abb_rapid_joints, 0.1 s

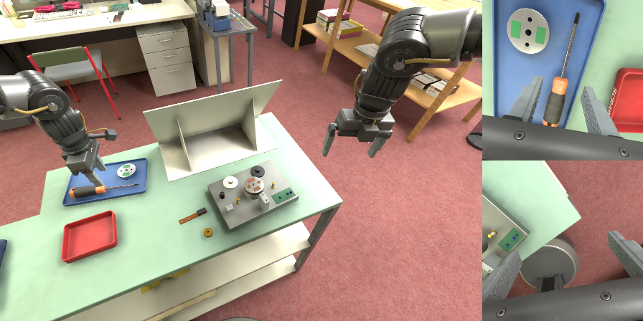R joints 114 29 -123 97 -67 18 -25, 555 -263 203, 0 0 -100, 0 -100 0, 110. L joints 99 48 -125 84 -63 9 -129, 545 445 84, 0 0 -100, -97 -25 0, 50. Torso joints 716. Base. Camera 128 3 649, 65 2 -76, 3 -100 0
T_ROB_R: MoveAbsJ [113.5,29.3,-123.1,96.6,-66.7,17.8,-24.7], vmax, fine, tool0;
T_ROB_R: g_MoveTo 110.0;
T_ROB_L: MoveAbsJ [99.4,47.6,-124.7,84.4,-62.7,8.9,-128.5], vmax, fine, tool0;
T_ROB_L: g_MoveTo 50.1;
Set_torso [715.8];
Set_base [0.0,0.0,0.0];

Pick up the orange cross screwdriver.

T_ROB_R: MoveAbsJ [113.5,29.2,-123.1,96.5,-66.7,17.9,-24.8], vmax, fine, tool0;
T_ROB_L: MoveAbsJ [98.2,47.2,-124.7,83.6,-61.8,8.6,-128.7], vmax, fine, tool0;
T_ROB_L: g_MoveTo 24.1;
Set_base [-0.1,0.0,0.0];
